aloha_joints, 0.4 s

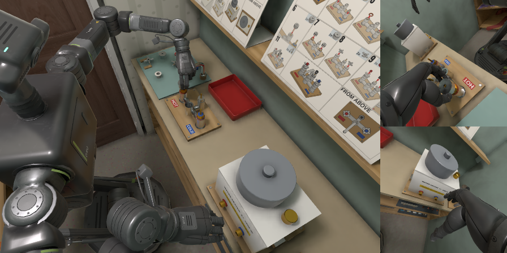R joints 85 82 -57 138 -103 86 -125, 362 -293 237, 0 0 -100, 100 0 0, 96, tips 15 -12 123, 21 106 124, 4 106 125, -13 107 122, -28 104 102. L joints 89 72 -86 96 123 -74 -68, 425 316 132, 0 0 -100, -5 100 0, 37, tips 15 -19 124, 24 -72 125, 6 -71 125, -11 -43 56, -22 -41 51. Torso joints 259. Base. Camera 347 -406 834, 8 56 -82, 99 -17 -2
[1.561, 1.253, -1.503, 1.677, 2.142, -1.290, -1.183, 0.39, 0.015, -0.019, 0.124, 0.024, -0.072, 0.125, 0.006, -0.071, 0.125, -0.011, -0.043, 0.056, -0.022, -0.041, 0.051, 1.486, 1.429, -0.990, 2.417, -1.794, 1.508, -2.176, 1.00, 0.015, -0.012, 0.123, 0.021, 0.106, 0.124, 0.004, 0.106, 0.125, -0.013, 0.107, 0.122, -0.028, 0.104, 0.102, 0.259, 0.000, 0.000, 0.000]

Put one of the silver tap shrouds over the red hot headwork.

[1.552, 1.252, -1.505, 1.676, 2.140, -1.283, -1.190, 0.23, 0.016, -0.032, 0.122, 0.023, -0.065, 0.124, 0.006, -0.066, 0.123, -0.011, -0.043, 0.056, -0.021, -0.041, 0.052, 1.486, 1.429, -0.990, 2.417, -1.794, 1.507, -2.176, 1.00, 0.015, -0.012, 0.123, 0.021, 0.106, 0.124, 0.004, 0.106, 0.125, -0.013, 0.107, 0.122, -0.028, 0.104, 0.102, 0.259, 0.000, 0.000, 0.000]
